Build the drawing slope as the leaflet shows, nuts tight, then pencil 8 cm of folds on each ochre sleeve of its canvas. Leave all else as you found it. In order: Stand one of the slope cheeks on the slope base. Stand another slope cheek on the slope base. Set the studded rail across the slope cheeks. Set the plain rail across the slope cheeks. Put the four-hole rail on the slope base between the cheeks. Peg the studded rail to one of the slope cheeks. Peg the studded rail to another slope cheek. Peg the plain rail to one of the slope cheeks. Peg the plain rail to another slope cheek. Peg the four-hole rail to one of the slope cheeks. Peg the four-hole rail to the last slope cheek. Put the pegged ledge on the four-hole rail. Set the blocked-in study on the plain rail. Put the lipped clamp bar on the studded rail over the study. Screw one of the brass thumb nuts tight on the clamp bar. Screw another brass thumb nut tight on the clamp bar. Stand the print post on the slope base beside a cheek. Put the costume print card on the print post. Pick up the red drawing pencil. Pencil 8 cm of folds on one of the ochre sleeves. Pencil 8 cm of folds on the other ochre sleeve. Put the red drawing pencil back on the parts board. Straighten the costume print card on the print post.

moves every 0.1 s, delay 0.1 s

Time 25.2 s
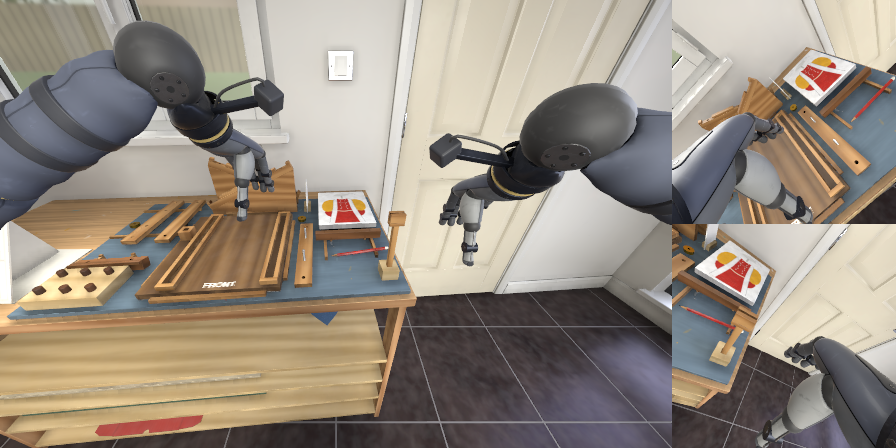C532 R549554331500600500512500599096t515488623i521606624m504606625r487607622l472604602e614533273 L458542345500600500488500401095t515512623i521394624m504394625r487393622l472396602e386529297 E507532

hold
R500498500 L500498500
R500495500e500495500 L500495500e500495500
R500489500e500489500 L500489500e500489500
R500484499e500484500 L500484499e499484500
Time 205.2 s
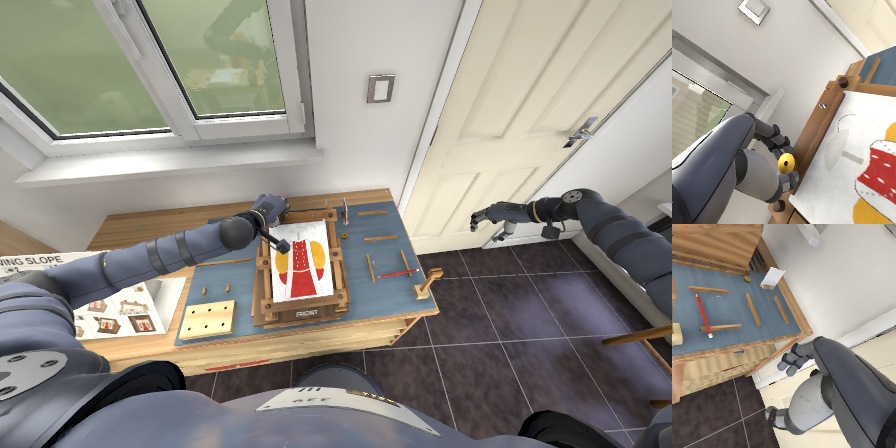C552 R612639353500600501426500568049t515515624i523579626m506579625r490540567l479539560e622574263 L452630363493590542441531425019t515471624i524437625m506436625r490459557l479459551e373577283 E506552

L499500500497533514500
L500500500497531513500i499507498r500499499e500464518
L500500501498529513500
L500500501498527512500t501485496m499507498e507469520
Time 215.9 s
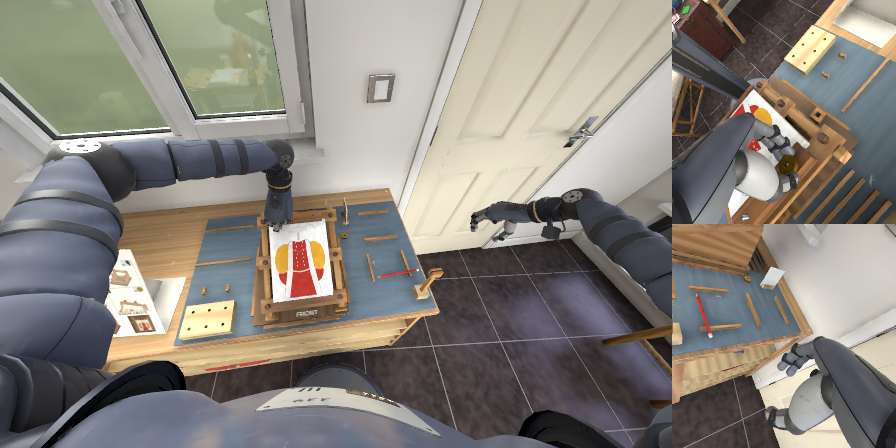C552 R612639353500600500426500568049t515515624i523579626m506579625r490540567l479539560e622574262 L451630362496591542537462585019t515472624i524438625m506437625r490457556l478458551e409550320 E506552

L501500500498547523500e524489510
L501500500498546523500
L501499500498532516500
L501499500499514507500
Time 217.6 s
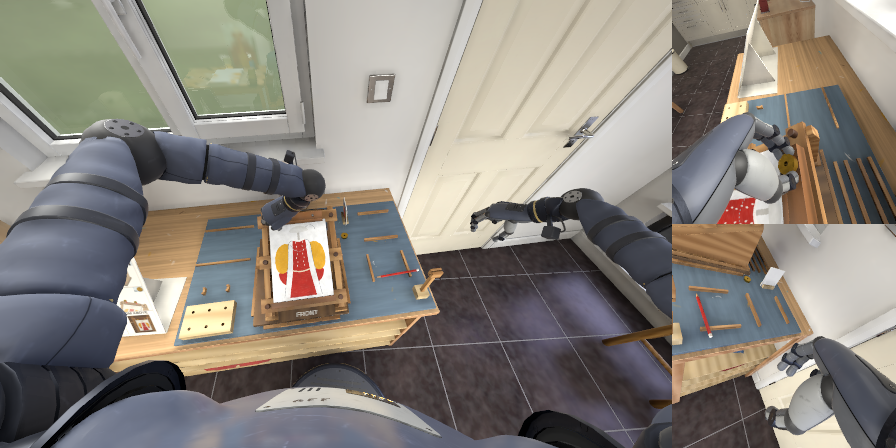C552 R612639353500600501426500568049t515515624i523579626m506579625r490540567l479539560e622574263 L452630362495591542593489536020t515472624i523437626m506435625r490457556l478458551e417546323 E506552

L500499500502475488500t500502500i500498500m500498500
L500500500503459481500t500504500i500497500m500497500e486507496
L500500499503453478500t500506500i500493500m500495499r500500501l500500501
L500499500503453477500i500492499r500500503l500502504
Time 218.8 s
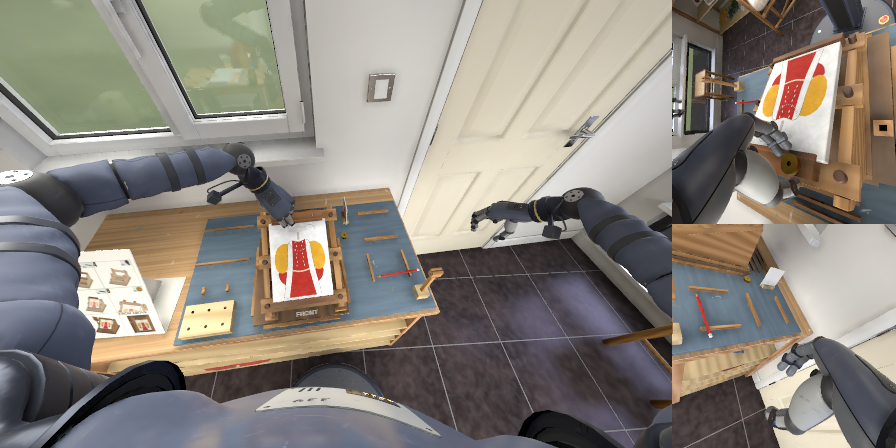C552 R612638353500600501426500568049t515515624i523579626m506579625r490540567l479539560e623573262 L452629362494590542416473547035t515479624i524428625m507428625r490460565l478460558e383556303 E506552

L500500499503459480500e476501474
L500501499503464483500
L501501499503467485500l500501501
L501501498503470485500e488516480
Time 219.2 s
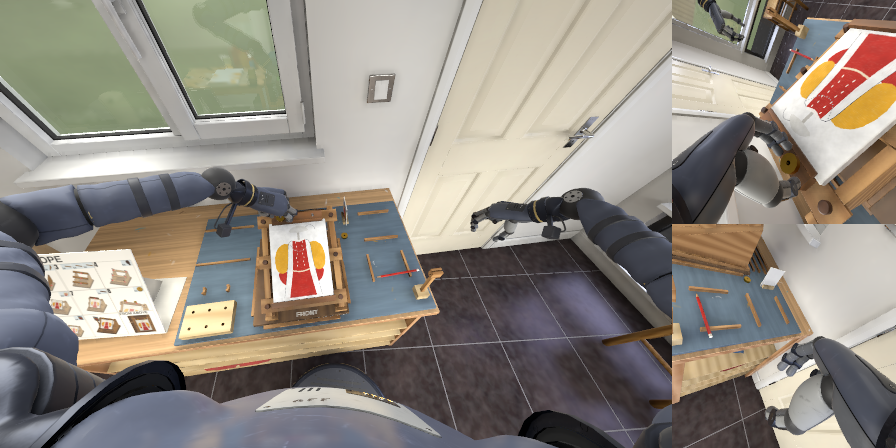C552 R612639353500600501426500568049t515515624i523579626m506579625r490540567l479539560e622574263 L452630362493591542400497491035t515479624i524428625m507428625r490460566l479461559e374557294 E506552

L501500498503471485500e490529477
L500500499502470486500e494536477
L500500500502469486500
L500500500503468485500
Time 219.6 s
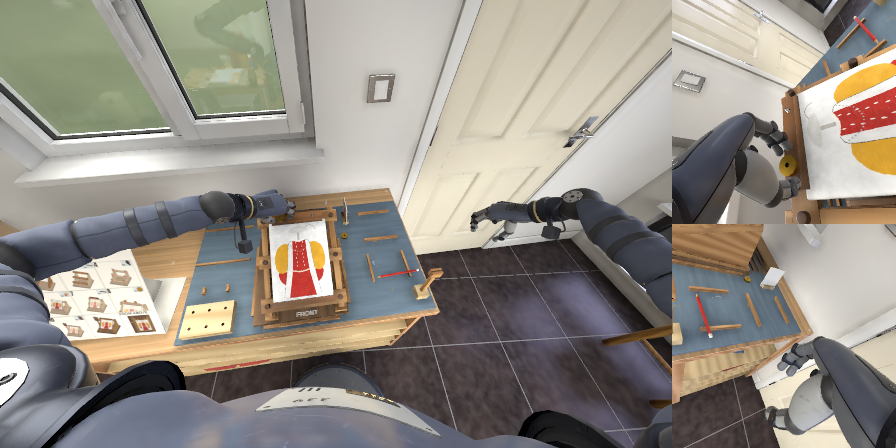C552 R613639353500600501426500568049t515515624i523579626m506579625r490540567l479539560e623574263 L452630362494591542416518449035t515479624i524428625m507428625r490460566l479461560e372571285 E506552

L501499501503466484500
L501500501503460482500
L500500500503454479500
L500500500504452478500
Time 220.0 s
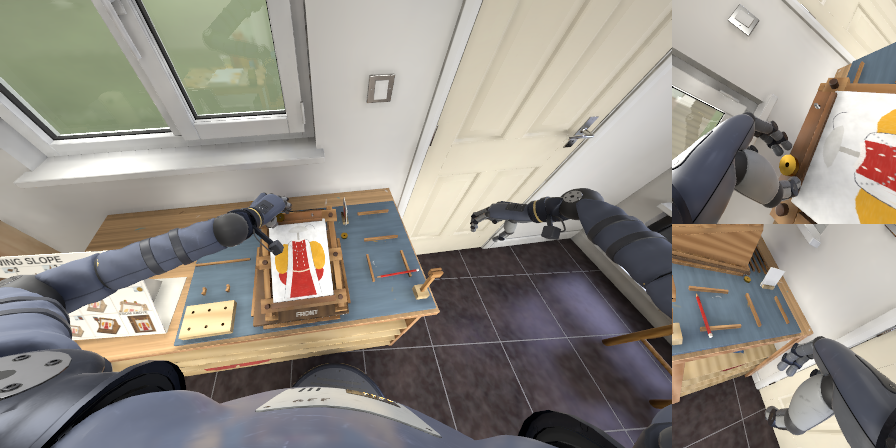C552 R612639353500600500426500568049t515515624i523579626m506579625r490540567l479539560e622574263 L452630362495591542466538414035t515479624i524428625m507428625r490460566l479461560e377589278 E506552

L500500500504451479500e542550500
L501500500503451479500
L502500500503451478500
L502501500502452478500e561535509
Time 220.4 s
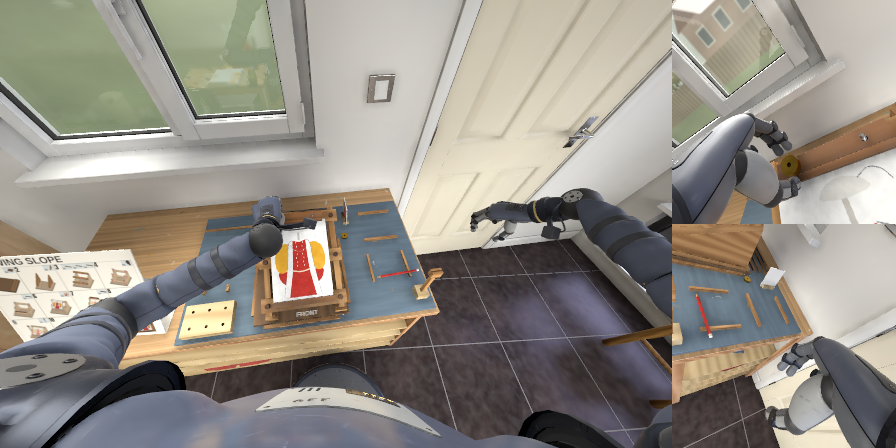C552 R612639353500600501426500568049t515515624i523579626m506579625r490540567l479539560e623574263 L452629362495590543536541416035t515479624i524428625m507428625r490460566l479461560e391605278 E506552

L502501499502458482500
L502501499501476490500
hold
L500500500499499500500
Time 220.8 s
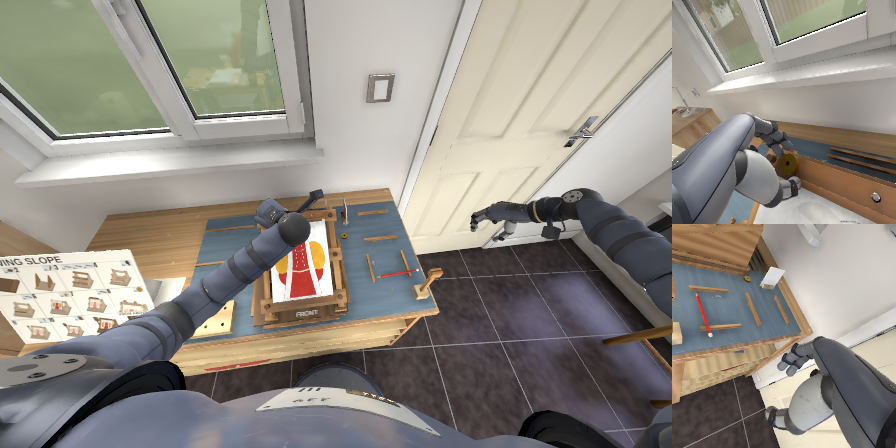C552 R612639353500600500426500568049t515515624i523579626m506579625r490540567l479539560e622574262 L452630362495590542578530445035t515479624i524428625m507428625r490460566l479461560e412616280 E506552

L500499500
hold
Lt500495500i500506500m500506500
L501501500t500494500
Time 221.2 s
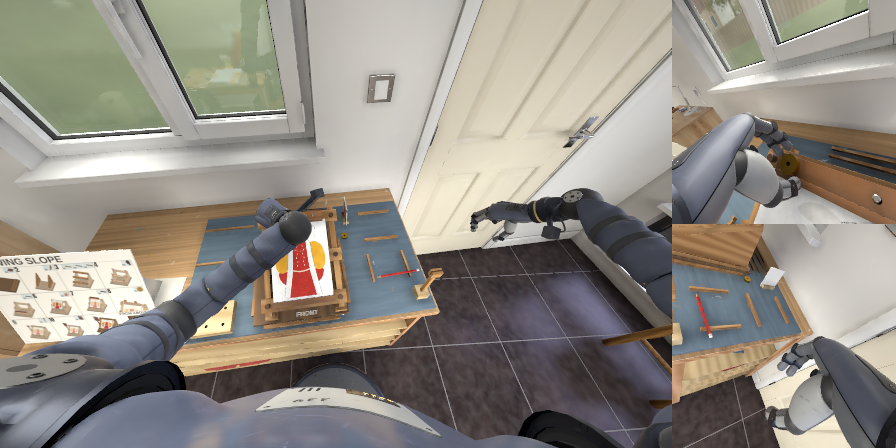C552 R612639353500600501426500568049t515515624i523579626m506579625r490540567l479539560e622574262 L452630362495591542578530445033t515478624i524429626m507429625r490460566l479461560e412616281 E506552

Lt501488498i500506499m500506499r500500499l500499499
Lt500497500i500504500m500504500r500500501l500499500
Lt500502500i500505500m500505500
Lt501500500i500501500m500501500r500500501
Lt502483495i499507498m499507497r500500498l501500499
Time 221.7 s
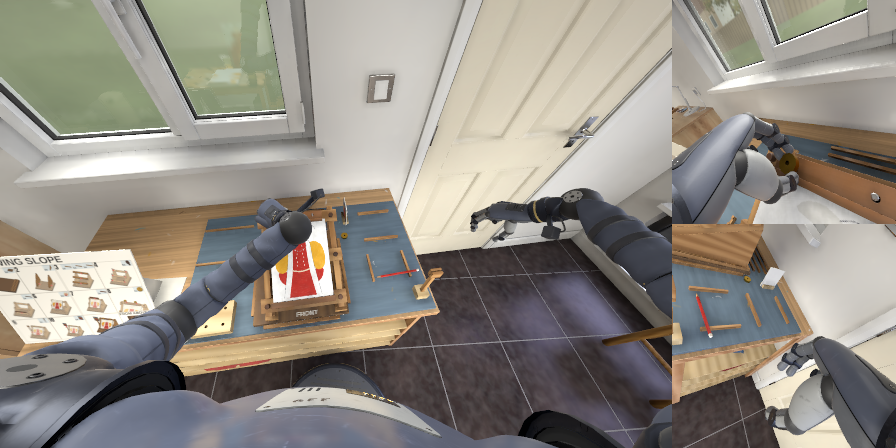C552 R612639353500600501426500568049t515515624i523579626m506579625r490540567l479539560e622574262 L452630362494591542578530445022t515473624i524435625m507435625r490460567l478460560e412616281 E506552

Lt503469488i498514494m499513493r500500497l501500497
Lt504463484i497518493m499517492r500500497
L500500500500502501500t505466485r500500497l501500497
L500500501500508504500t505465484i497519493m499517492r500500497
L500501501499518508500t505467485m499516493r500500497l500500498
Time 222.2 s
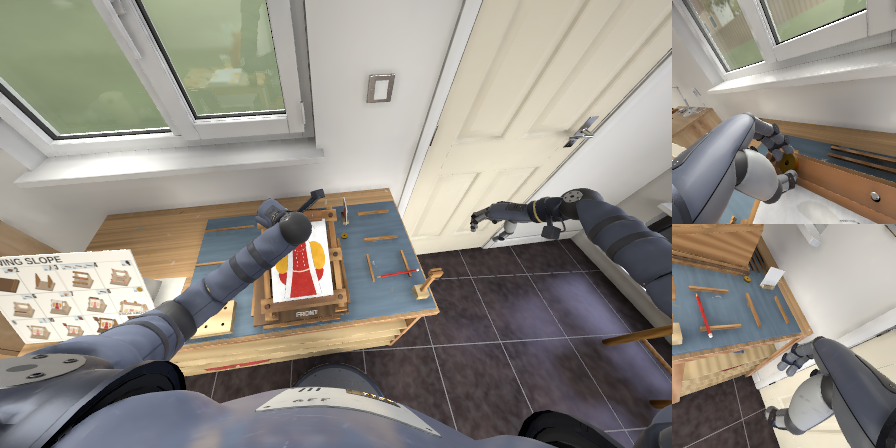C552 R612639353500600501426500568049t515515624i523579626m506579625r490540567l479539560e622574263 L452630362494591542576531443017t514469623i523436625m506437624r490460563l479460556e411615280 E506552

L500501501498531514500t504469487i498517494m500515494r500500497l500500498e459481496
L499501501497541519500t504471488m501513494r500500497l500500498
L499501501497545521500t503472489i499516495m501512495l500499498
L500501501497546521500t502474490i499515495m500511495r500499497l500499498e449457497
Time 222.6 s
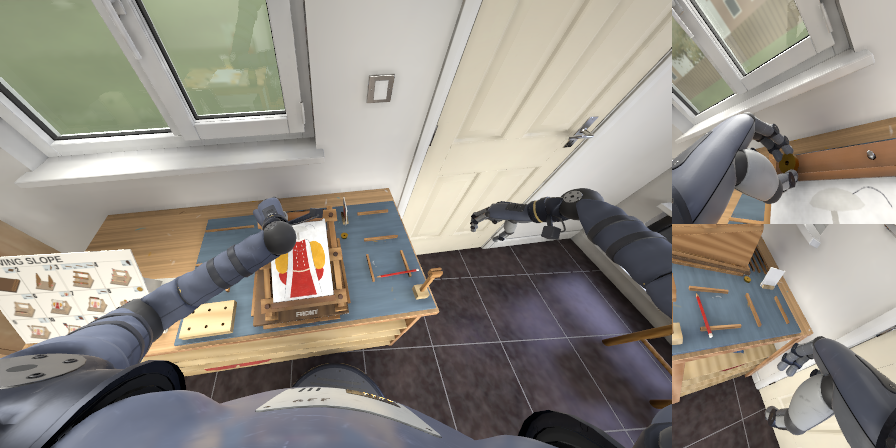C552 R612639353500600501426499568049t515515624i523579626m506579625r490540567l479539560e622574263 L452630363494591542540541418017t515470623i523436625m506438624r490460560l479460554e396608279 E506552

L500501501497547521500t502476491i498514495l500499498
L500502501497547521500t502477492i498513496m500510496
L500502500496546521500t502478492i498512496r499499499l500499499
L500502500496544520500
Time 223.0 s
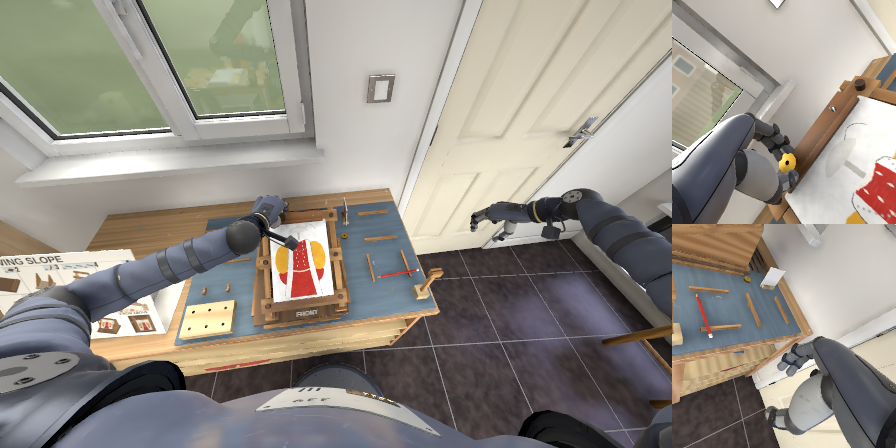C552 R612639353500600501426499568049t515515624i523579626m506579625r490540567l479539560e622574263 L452630363493590543456535418018t515470624i524436625m506437624r490459557l478459551e375584280 E506552

L500502500497539517500t501478492r500498499
L500502500497533514500
L500502500497530513500t502477492i498513496r500498499
L500501500497529513500e503466521
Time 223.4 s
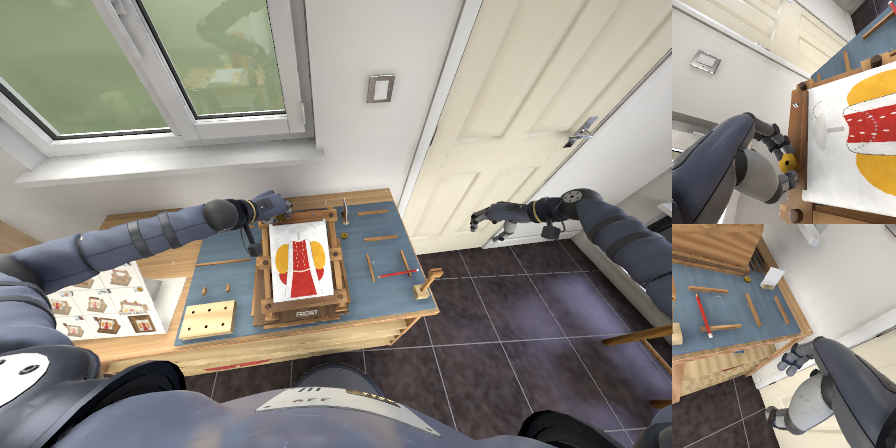C552 R612639353500600501426500568049t515515624i523579626m506579625r490540567l479539560e623574263 L452630362494590543412515455018t514470623i524436625m506437625r490457556l478458551e372569286 E506552

L500501501498528513500
L500502501498528513500
L500501500497532515500
L500501500497537517500
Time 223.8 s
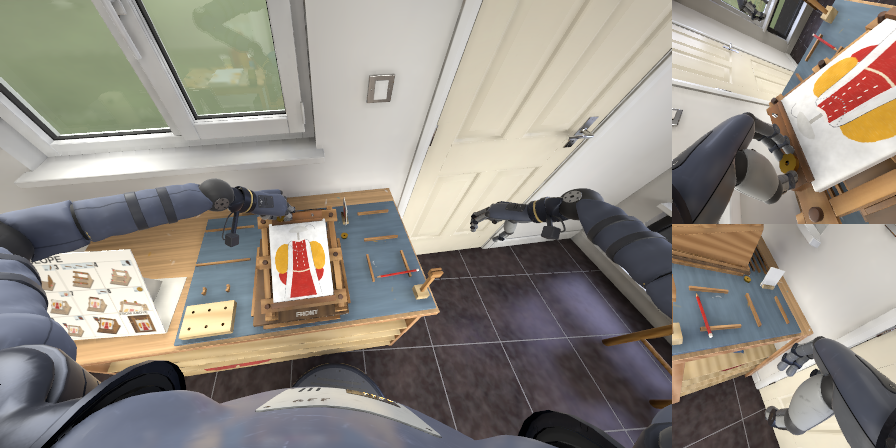C552 R612639353500600501426500568049t515515624i523579626m506579625r490540567l479539560e622574263 L452630363494590543400495496018t514470624i524436625m507437625r490457556l478458551e375560294 E506552

L501502500497540518500
L501501500496543520500
L500501500496545522500
L500501500497546522500e534491531
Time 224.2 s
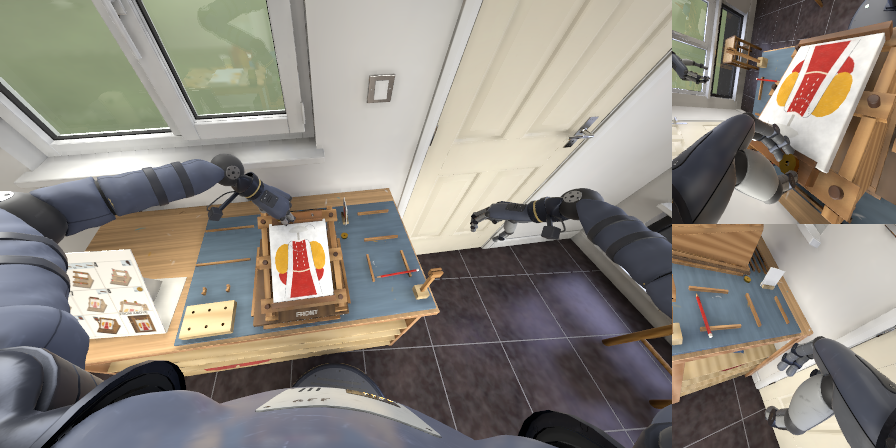C552 R612639353500600501426500568049t515515624i523579626m506579625r490540567l479539560e623574263 L452630362495590543416473547018t514470624i524437625m507437625r490457556l478458551e382559302 E506552

L500501500497546522500
L500501500497546522500t503477492i498511496m499509496
L500501500497546523500
L500501500497546523500e536491520
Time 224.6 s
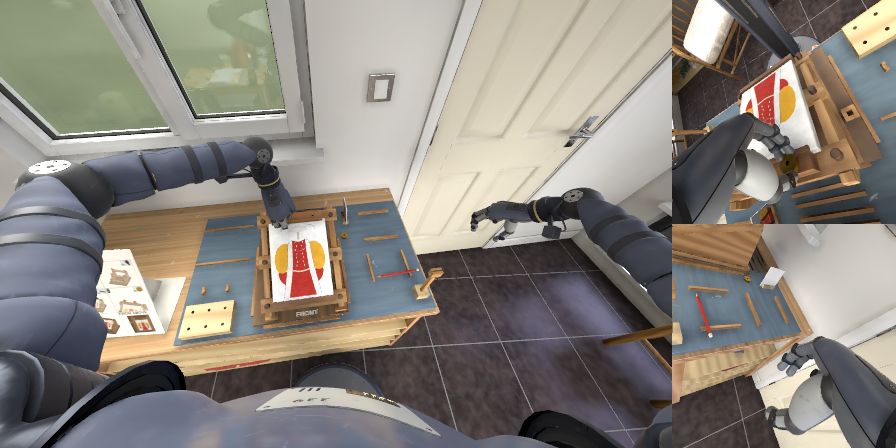C552 R612638353500600501426500568049t515515624i523579626m506579625r490540567l479539560e622573262 L452630362496590543486457589018t516471624i524436625m506438624r490457556l478458551e400555316 E506552

L499501500497535518500t500476492i498512496m500508497
L499501500499517509500
Lt496476491i498515495
hold
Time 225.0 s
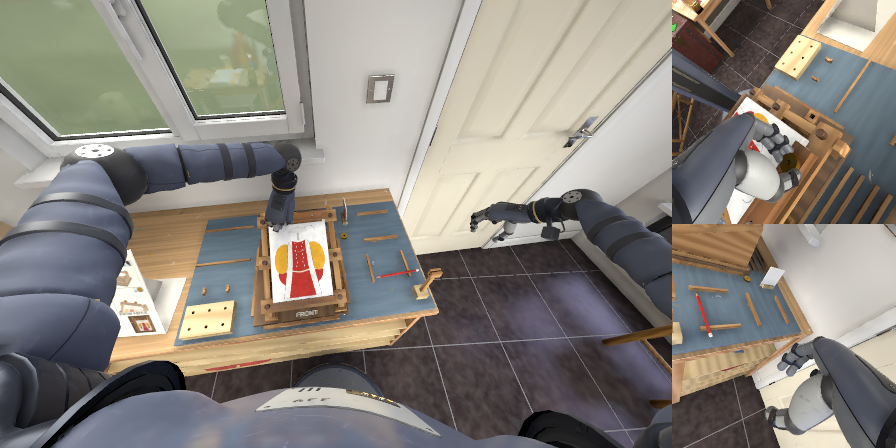C552 R612639353500600501426499568049t515515624i523579626m506579625r490540567l479539560e622574263 L452630362495591542532461587017t520470624i523435625m506439624r490457556l478458551e406553319 E506552

hold
Lt494476491
hold
L500500500500497499500t497488496i499507498m500503499
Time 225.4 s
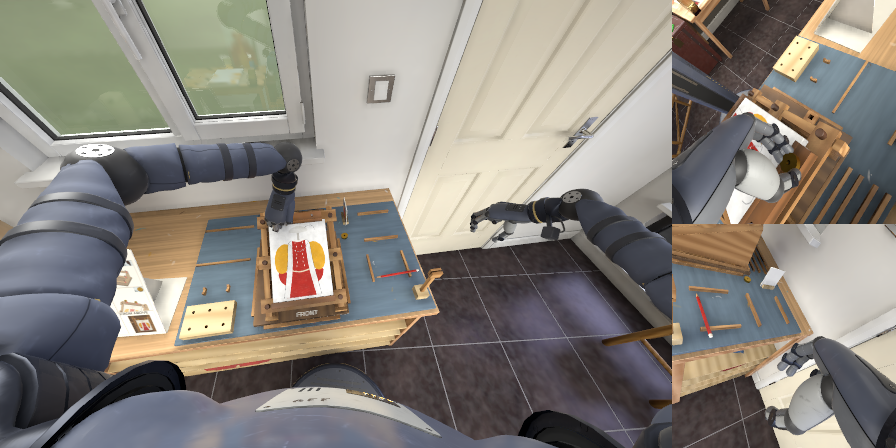C552 R612639353500600501426500568049t515515624i523579626m506579625r490540567l479539560e622574263 L452630362495591542531461587017t519470624i523435625m506439624r490457556l478458551e407553319 E506552

L500499500500492496500t501500500i500501500m500501500
L499498499501486493500t501501500i500498500m500499500
L499498499502480491500t501502500i500497500m500498500
L500499500502477489500t501503500i500496500m500497500e483502491
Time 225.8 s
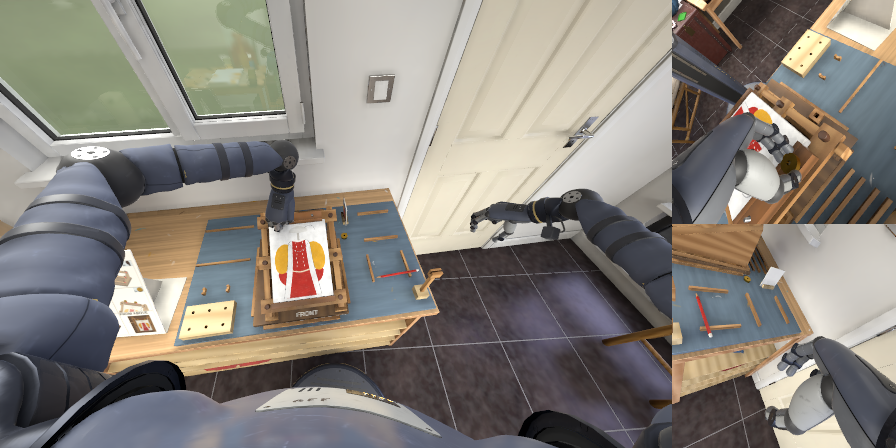C552 R612639353500600500426500568049t515515624i523579626m506579625r490540567l479539560e622574262 L452630362495591542514459590022t519472624i523434625m505437625r490457556l478458551e403555317 E506552

L500500500501476488500t500506500i500494500m500492500r500501502l500501501
L500499500501481491500t498506500i500496500r500504504l500501503
L500500499501491496500t497504500m501494500r500501505l500501503
L500500500t497501500r500501503l501502506
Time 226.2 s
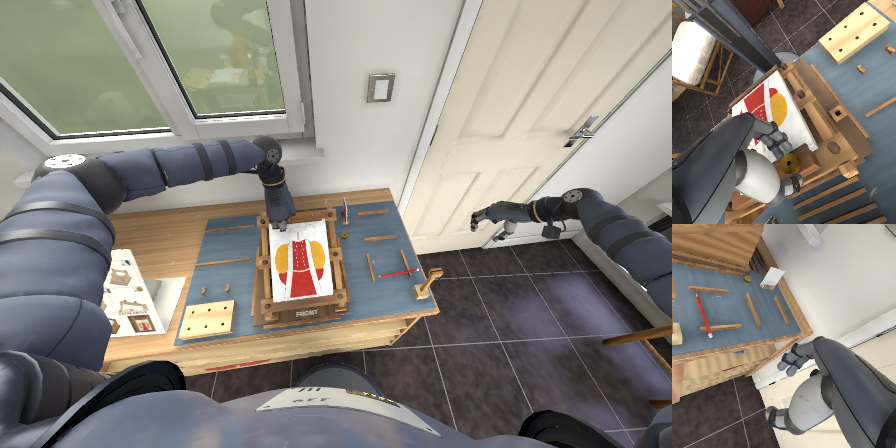C552 R612638353500600501426500568049t515515624i523579626m506579625r490540567l479539560e623573262 L452629362495591542481458589034t518478624i523428625m506430625r490459558l478459553e398555314 E506552

L500500500t498500500r500499505
Ll500500503
Lt499492500i500508500m500508500r500501505l500500503
L499501500t499496500i500501500m500501500
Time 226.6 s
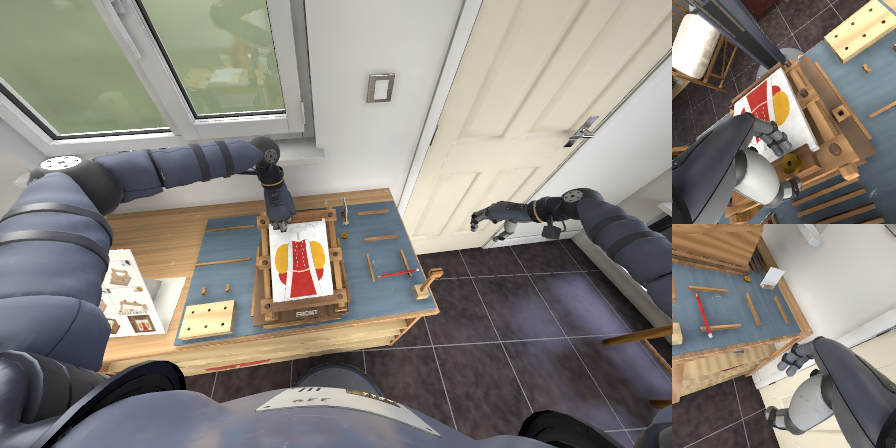C552 R612639353500600501426500568049t515515624i523579626m506579625r490540567l479539560e622573262 L452629362495590542480458588035t516479624i523428625m506428625r490459564l478460558e397555314 E506552

Lt501484496i500507498m500507498r500501500l501500500
L500501500t500497500i500505500m500504500r500500501l501500500
Lt500503501i500503501m500503501
Lt500497500i499500500m500501500r500500501
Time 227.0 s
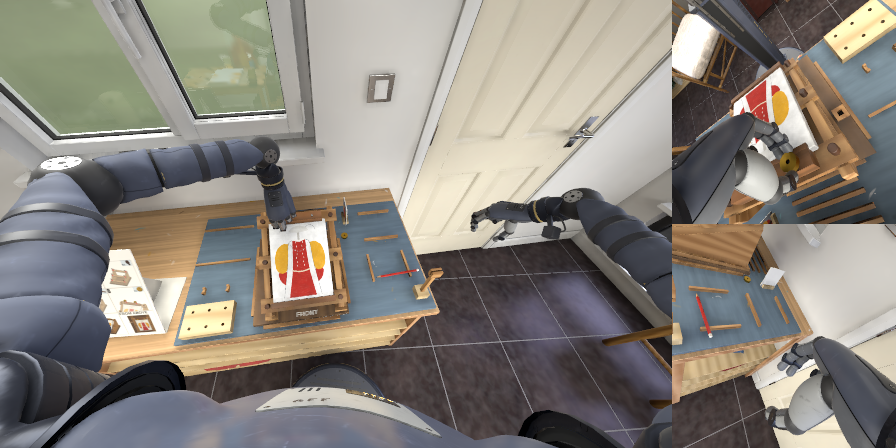C552 R612638353500600501426500568049t515515624i523579626m506579625r490540567l479539560e622573262 L452630362495590542480457588022t515472624i524434625m507435625r490460566l479461559e398555314 E506552

Lt502478493i499505498m499507497r500500497l500500498
L500500500t504465485i498514494m499513493
Lt504465484i498517494m499515493r500500497l500500497
Lt505465484i498520493m499518492r500500497l501500497
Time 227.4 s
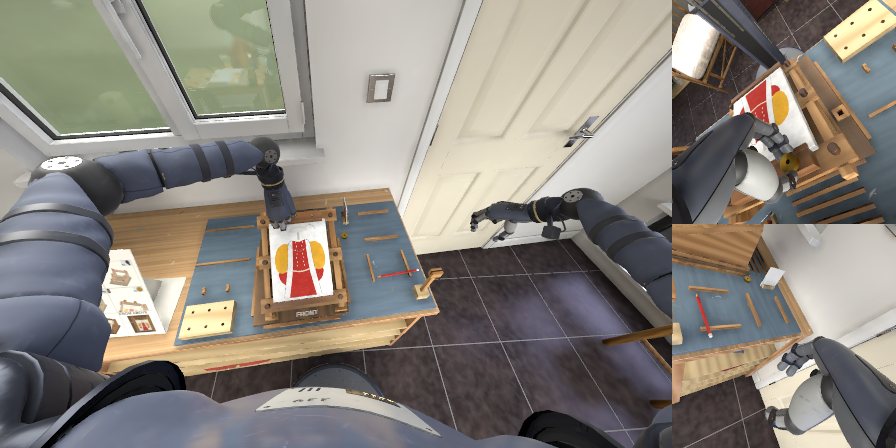C552 R612639353500600500426500568049t515515624i523579626m506579625r490540567l479539560e622573262 L452630362495590542480457588018t514469623i523434625m506436624r490460564l479461558e398555314 E506552

L500500499499503501500r500500497
L500501500499510504500t507467485r500500497l501499498
L499501500499518508500t507470487m501511495r500500497l500500498
L499501500499524512500t506473489i496518494m501507497l500500498e518494510
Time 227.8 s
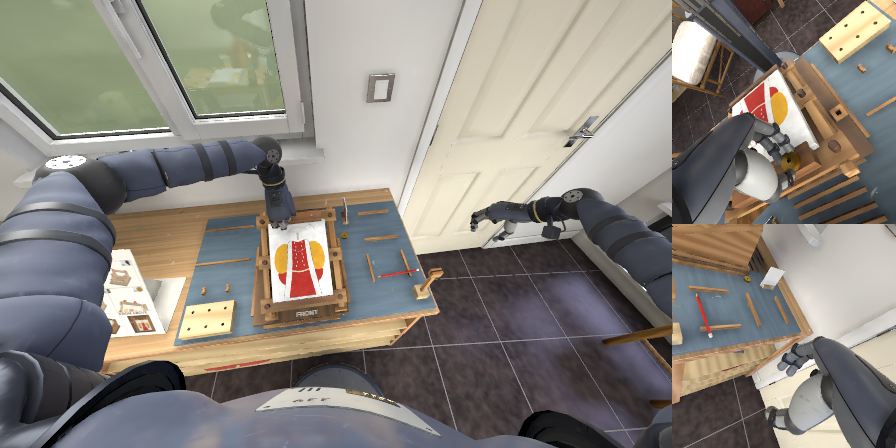C552 R612639353500600501426500568049t515515624i523579626m506579625r490540567l479539560e622573263 L452630362495591542492458590013t514467623i525434625m504442623r490460560l479460554e401555316 E506552

L499501500498528514500t504475490i497516495m501504498r500499497l500500498
L499501500498529514500t501478491i497514495m501501499l500499498
L499501501499523510500t497480493i498513496m501499500
L499501501500511505500t495482494m501498501r499499499l500499499
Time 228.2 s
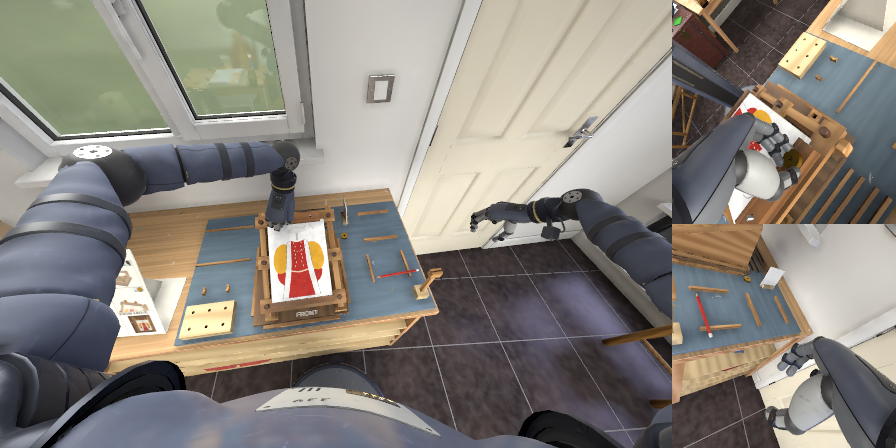C552 R612639353500600501426499568049t515515624i523579626m506579625r490540567l479539560e622574263 L452630362495591542531462587013t521467623i524432625m505444622r491459558l479460552e407554319 E506552

Lt494483494i498518495l500499499
Lr499499499
Lt493483494r500498499
Lt497491497i500509498m500499500r500499500
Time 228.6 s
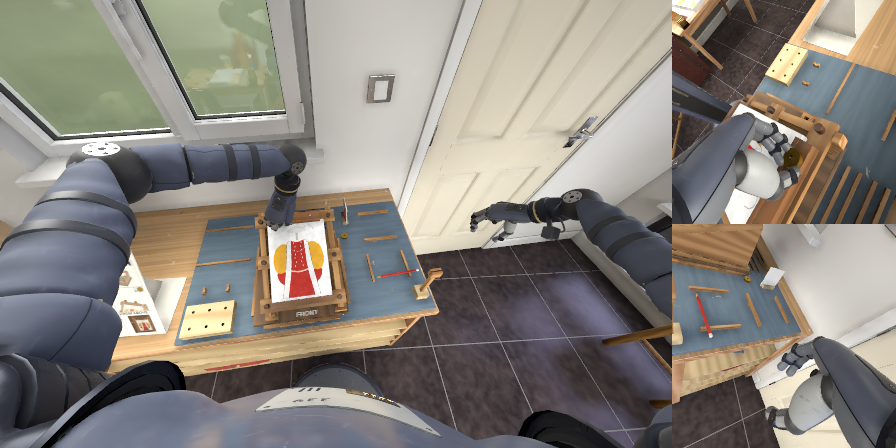C552 R612639353500600501426499568049t515515624i523579626m506579625r490540567l479539560e622574263 L452630362495591542541464584014t519467624i523432625m506443622r490458556l478459551e408553320 E506552

L499500500t501500500i500499500m500501500r500501501
Lt501501500i500498500m500499500
Lt500502500i500497500m500497500r500501500
L499499500t500503500i500497500m500495500
L500497499t498510500i500492500m500487502r500500502l500501502
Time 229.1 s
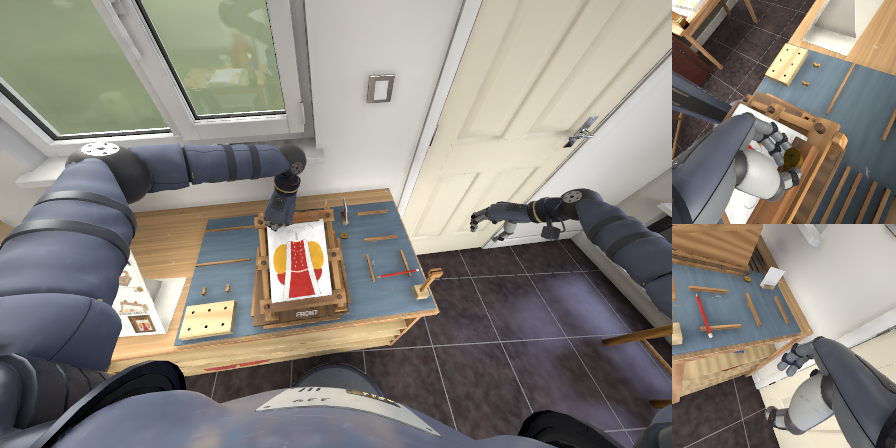C552 R612639353500600500426500568049t515515624i523579626m506579625r490540567l479539560e622574263 L452630362495591542541463584018t521469624i523429625m506442622r490459557l478459551e408553320 E506552

L500492497500498499500t497510500m501483502r500500504l500501503
L501484493500495497500t496508500i500497500m501486502r500501504l501503504
L501484492501485492500i501503500m500494501r500501506l501501505e487492495
L501492495502469485500t497502501e479500490
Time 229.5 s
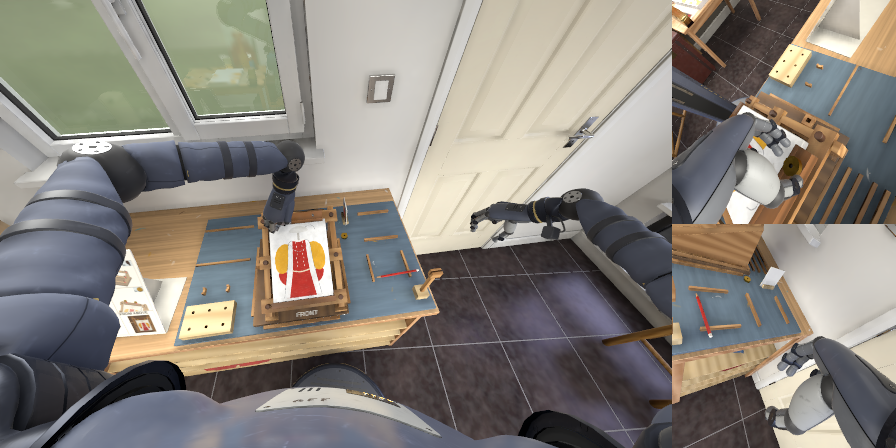C552 R612639353500600500426500568049t515515624i523579626m506579625r490540567l479539560e622574262 L452626360495591542534462586040t517479624i523422626m507425624r490460561l479461554e404551318 E506552

L500498499502458481500r500499503l500500503e471507484
L499500500502455479500r500500502
L499500500503454478500l500500502
L499500500503454478500e465507473
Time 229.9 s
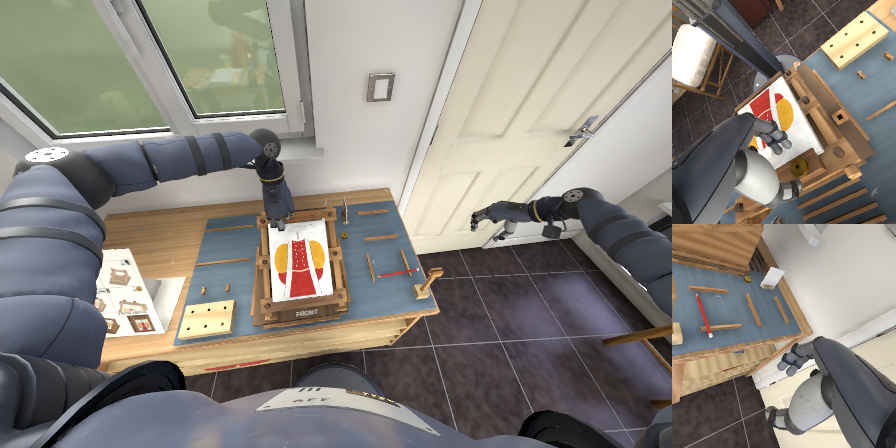C552 R612638353500600500426500568049t515515624i523579626m506579625r490540567l479539560e623573262 L452623359495591542467459585040t515481625i524426626m506425625r490460565l479461558e391554310 E506552

L500500499503455478500r500500501
L500500500504455479500
L500501500503456479500
L500500500503458480500
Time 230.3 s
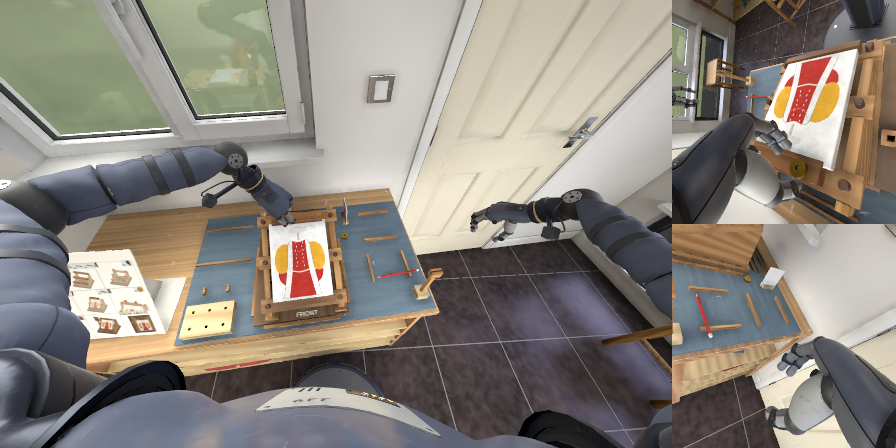C552 R612639353500600501426500568049t515515624i523579626m506579625r490540567l479539560e622574263 L452624360494590542411476539040t515481625i524426626m506425625r490460566l479461559e378557298 E506552

L499500500503460481500e481500476
L500500499503464483500e485507478
L502500499503467484500e489519479
L502501499503468484500e493531478
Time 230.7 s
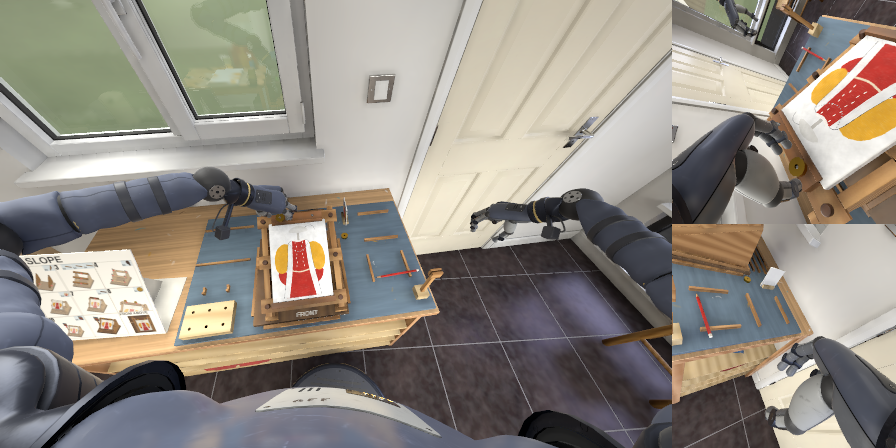C552 R612639353500600500426500568049t515515624i523579626m506579625r490540567l479539560e622574263 L452624360494591542401498489040t515481625i524426626m506425625r490460566l479461559e372559290 E506552

L501500500503468484500e496537477
L499500500502467485500
L499500500502464484500
L500500501504460482500
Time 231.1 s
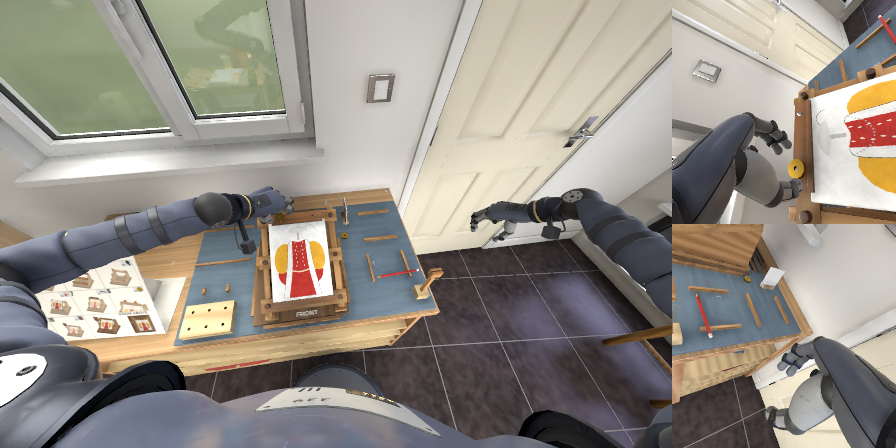C552 R612639353500600501426500568049t515515624i523579626m506579625r490540567l479539560e623574263 L452624359494591541424523439040t515481625i524426626m506425625r490460566l479461559e371576280 E506552

L501500501504457480500
L501500500503455479500
L500499501501467485500
L500496502497492496500
